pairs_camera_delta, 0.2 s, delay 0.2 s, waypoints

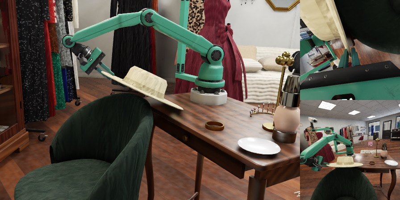R -173 -107 1333, 72 61 34, -66 75 6, 10. Camera 382, 4 -96 -27

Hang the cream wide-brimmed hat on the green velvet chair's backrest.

position x=-15 y=+40 z=+5 rotation rx=-0.1 ry=-0.7 rz=+1.2 grip=-2
